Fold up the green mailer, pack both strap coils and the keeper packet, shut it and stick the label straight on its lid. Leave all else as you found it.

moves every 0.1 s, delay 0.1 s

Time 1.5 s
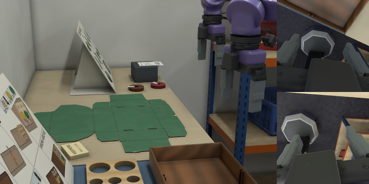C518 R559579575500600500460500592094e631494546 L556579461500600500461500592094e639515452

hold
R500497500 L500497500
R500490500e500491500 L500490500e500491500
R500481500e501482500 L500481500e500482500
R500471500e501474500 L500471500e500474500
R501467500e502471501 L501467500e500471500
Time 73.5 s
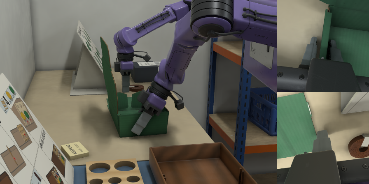C518 R483622624500600500482500598000e555536655 L493622523446583484482508598026e537527466

L498498500498499504500
hold
hold
hold
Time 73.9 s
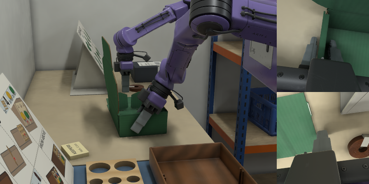C518 R483622624500600500482500598000e555536655 L492621524444581482481509598026e537526468

hold
hold
L500503499500500500496
L501507498
L501510497
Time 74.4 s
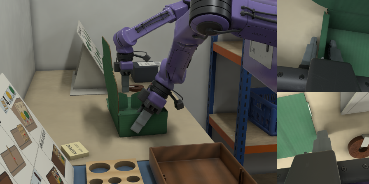C518 R483622624500600500482500598000e555536655 L492621523444581482481509598022e537526468

L501513497
L500515498
L500518498
L500520498
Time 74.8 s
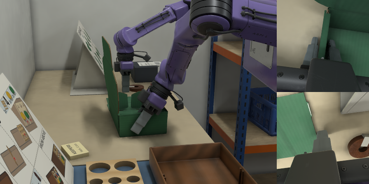C518 R483622624500600500482500598000e555536655 L492622523445581482481509598022e537526468

L500521497
L499521497
hold
L497502500500500500500
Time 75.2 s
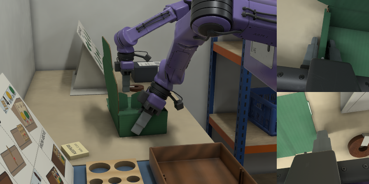C518 R484622624499600500482500598000e555536655 L493623524447583483481508598023e537527468

L497501499
hold
hold
hold
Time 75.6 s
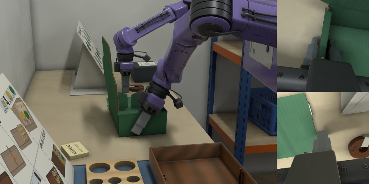C518 R483622624500600500482500598000e555536655 L493623524450585484481508598022e537526467

hold
L499501499
L499500499
L499499500
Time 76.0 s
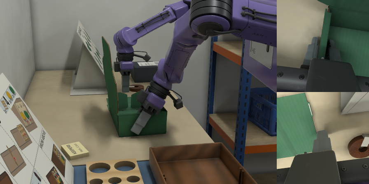C518 R483622624500600500482500598000e555536655 L493622524448584483481508598022e537526468

R500499500
R499487502
R499473505
R499461505
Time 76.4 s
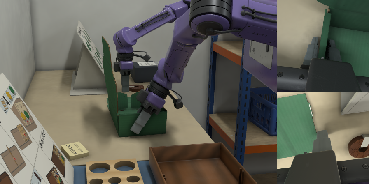C518 R483621624500600500482500598000e555536655 L492622524447583483481508598022e537526468

R500457501
R502466478
R505479451e489488488
R508492428500499499500e479489479
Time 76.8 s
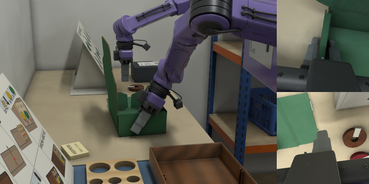C518 R483609624499600500482500598000e558531656 L492622524447583483481508598022e537526468

R509499418e473491472
R509515424e471496469
R508529435500499500500e471504469
R507531451e476508474
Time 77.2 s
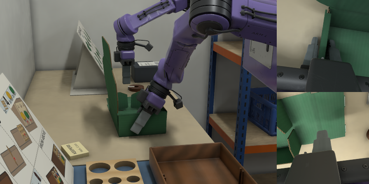C518 R485608602500600500481500598000e550528648 L492622524447583483481508598022e537526468

R506523463
R505512470
R506505472
R505502478
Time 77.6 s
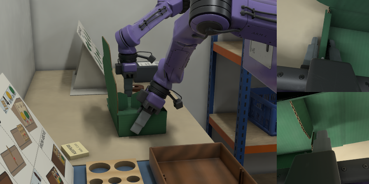C518 R487615588500600500480500598000e544530641 L492622524447583483481508598022e537526468

R503500488
R499495504
R496489519
R492481538e516497521
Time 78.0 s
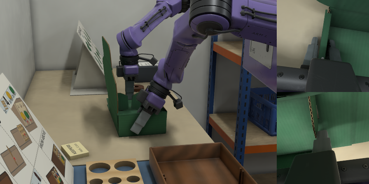C518 R488616583500600500480500598000e542529639 L492622524447583483481508598022e537526468

R489476553e521499527
R487479565e524503530
R486486572e523506528
R485495575e521510525
